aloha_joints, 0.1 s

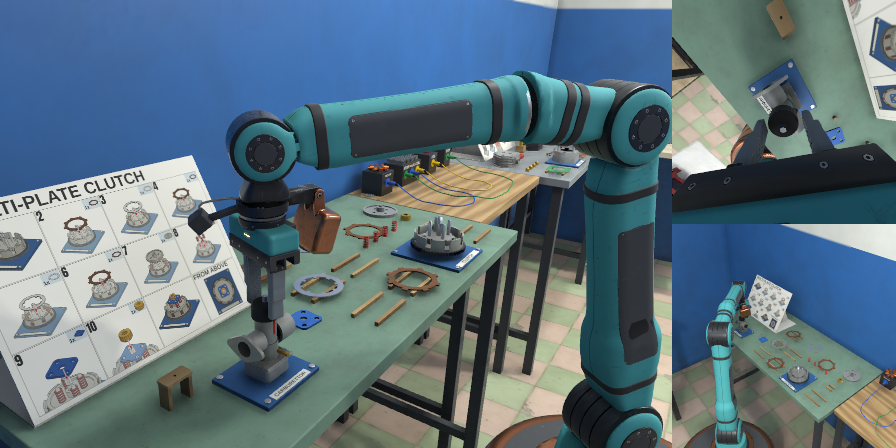R joints -30 7 90 0 83 157, 643 336 127, 0 0 -100, 80 -60 0, 49. Camera 378 973 494, 23 -91 -34, -97 -26 2
[-0.522, 0.126, 1.564, 0.003, 1.451, 2.738, 0.45]

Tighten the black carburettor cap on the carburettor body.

[-0.525, 0.124, 1.566, -0.002, 1.446, 2.180, 0.45]
